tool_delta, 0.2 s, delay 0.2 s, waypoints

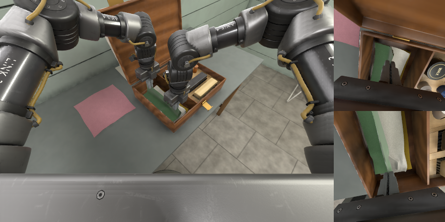R 42 490 340, 0 100 0, 72 0 69, 2. L -89 490 477, 0 100 0, 72 0 70, 2. Base. Head 0 57. Camera 583, 0 84 54, 100 0 0

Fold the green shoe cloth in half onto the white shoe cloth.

R500521520501499497498 L500521520499499498498 B500500500
